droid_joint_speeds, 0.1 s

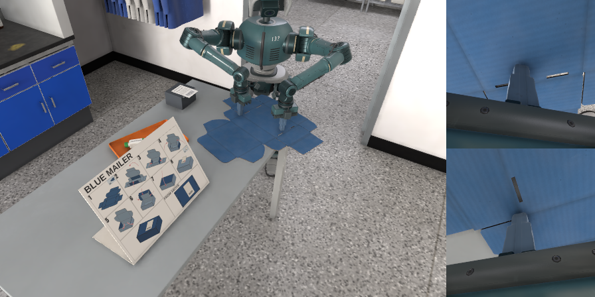R joints 112 22 -118 102 -73 67 -63, 428 -64 15, 0 1 -100, 70 72 1, 0. L joints 109 28 -120 88 -72 71 -104, 512 149 15, 1 0 -100, -41 91 0, 0. Torso joints 254. Base. Camera 1785 123 964, -74 -15 -66, -20 98 0

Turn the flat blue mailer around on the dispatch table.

[-0.16, 0.15, 0.07, -0.41, 0.00, 0.16, -1.17, 1.00, 0.04, -0.14, -0.04, 0.03, 0.04, 0.01, 0.79, 1.00, 0.000, 0.000, 0.000, 0.00]
